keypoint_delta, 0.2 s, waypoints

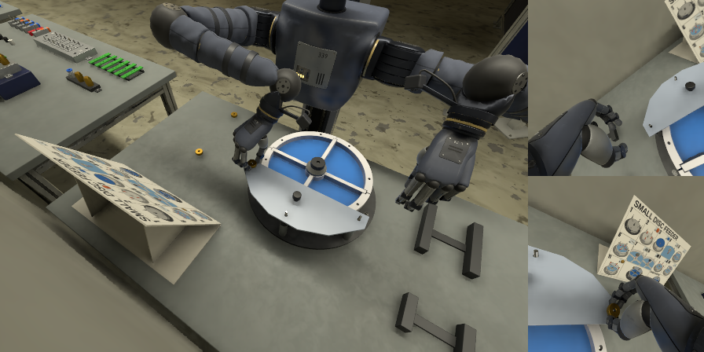R -25 510 431, 1 100 0, -84 0 -54, 18, tips 14 31 124, 24 63 125, 6 64 124, -10 42 56, -22 42 51. L 295 398 262, 0 100 0, 51 0 86, 31, tips 15 -24 124, 24 -70 126, 6 -70 125, -10 -40 66, -22 -39 59. Base. Camera 641, 1 80 60, 100 -1 0

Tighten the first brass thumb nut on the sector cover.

R500500499492500484508500520t500503500i500499500m500499500r500499501l501499500 L500500500502500504497500496t499500500i500499500m500500500r500500500l500500500 B500500500
